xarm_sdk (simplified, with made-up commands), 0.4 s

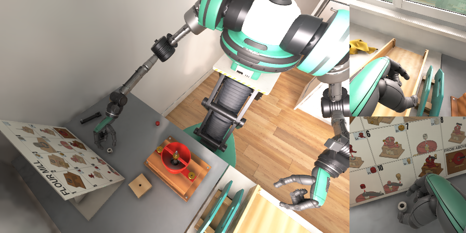R 623 -333 38, 36 56 -75, 84 -55 0, 23, tips 15 20 124, 15 73 125, 6 43 74, -10 40 66, -21 39 60. L 441 314 221, 40 -58 -70, -82 -57 0, 24, tips 15 -20 124, 15 -74 125, 6 -43 74, -10 -40 66, -22 -39 60. Base. Camera 733 87 775, -48 -30 -82, -59 81 5
right.set_servo_cartesian([623.0, -332.8, 37.9, -179.9, -41.7, 56.9])
right.set_gripper_position(205)
right.move_thumb(15.1, 20.1, 124.2)
right.move_index(15.2, 73.3, 125.1)
right.move_middle(6.4, 43.2, 73.8)
right.move_ring(-9.8, 40.5, 66.2)
right.move_little(-21.5, 38.9, 59.7)
left.set_servo_cartesian([441.1, 314.3, 221.5, 179.8, -45.2, -55.0])
left.set_gripper_position(210)
left.move_thumb(14.8, -19.9, 124.3)
left.move_index(14.9, -73.8, 125.1)
left.move_middle(6.4, -43.4, 74.0)
left.move_ring(-9.8, -40.3, 65.8)
left.move_little(-21.6, -39.2, 59.9)
base.move(0.0, 0.0, 0.0)

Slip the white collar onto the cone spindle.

right.set_servo_cartesian([628.2, -325.2, 16.6, -179.9, -41.7, 56.4])
right.set_gripper_position(204)
right.move_thumb(15.1, 19.5, 124.4)
right.move_index(14.7, 74.0, 125.1)
right.move_middle(6.4, 43.2, 74.0)
right.move_ring(-9.8, 40.5, 66.3)
right.move_little(-21.3, 38.9, 59.7)
left.set_servo_cartesian([441.2, 314.3, 221.4, 179.8, -45.3, -55.0])
left.set_gripper_position(212)
left.move_thumb(14.7, -19.9, 124.3)
left.move_index(14.8, -73.4, 125.1)
left.move_middle(6.4, -43.5, 73.3)
left.move_ring(-9.9, -39.6, 66.2)
left.move_little(-21.4, -39.2, 60.0)
